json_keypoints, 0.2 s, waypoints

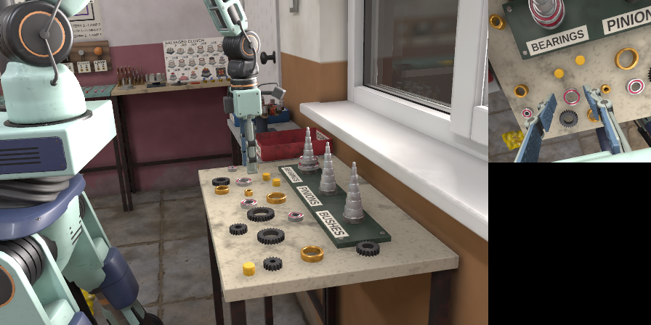R 385 272 858, 1 0 -100, 16 -99 0, 57. Base. Camera 386 -831 1206, -1 95 -30, 100 -1 -6
{"arm": {"points": [383.7, 271.7, 978.0, 378.7, 309.9, 858.1, 390.8, 234.3, 857.9]}, "base": [0.0, 0.0, 0.000]}

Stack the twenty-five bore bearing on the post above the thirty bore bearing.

{"arm": {"points": [367.6, 268.8, 964.0, 361.6, 306.6, 844.0, 373.7, 231.0, 844.0]}, "base": [-0.2, -0.2, 0.000]}
